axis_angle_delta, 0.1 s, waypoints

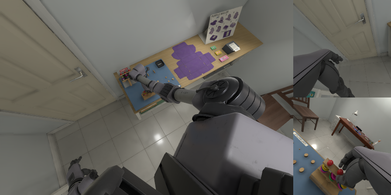R 361 -376 984, 0 0 -100, -94 34 0, 23, tips 15 28 124, 22 66 125, 5 66 126, -11 40 66, -27 38 59. L 390 290 1165, 0 0 -100, -100 0 0, 96, tips 15 12 123, 26 -105 124, 5 -106 125, -16 -106 122, -40 -102 103. Base. Camera 187 -45 1861, 16 -27 -95, -86 -51 0

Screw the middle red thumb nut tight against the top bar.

right position: 0.0 0.0 0.0; rotation: 0.00 0.00 -1.00 1.0; gripper: 1.3; thumb: 0.0 0.5 0.0; index: 0.0 -0.5 0.0; middle: 0.0 -0.7 -0.1; ring: 0.0 0.0 0.0; little: 0.0 0.0 -0.1
left position: 0.0 0.0 -0.1
base: 0.0 0.0 0.0
